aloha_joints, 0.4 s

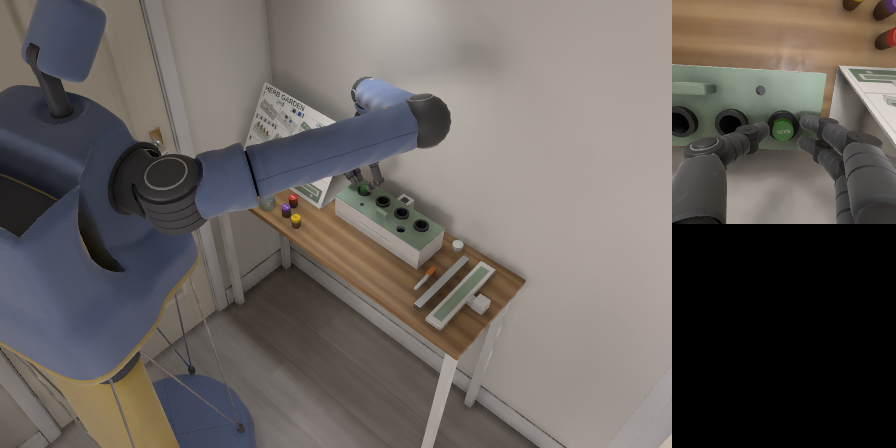R joints 98 44 -119 96 -65 2 67, 792 -337 134, 2 1 -100, 28 96 1, 38, tips 0 -31 176, 15 30 178, -15 30 178. Torso joints 823. Base. Camera -536 -935 1441, 61 32 -72, 47 -88 0
[1.708, 0.770, -2.082, 1.669, -1.133, 0.042, 1.169, 0.25, 0.000, -0.031, 0.176, 0.015, 0.030, 0.178, -0.015, 0.030, 0.178, 0.823, 0.000, 0.000, 0.000]

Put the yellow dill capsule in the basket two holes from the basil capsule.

[1.702, 0.761, -2.066, 1.829, -1.145, -0.016, 1.355, 0.25, 0.000, -0.031, 0.176, 0.015, 0.030, 0.178, -0.015, 0.029, 0.178, 0.824, 0.000, 0.000, 0.000]
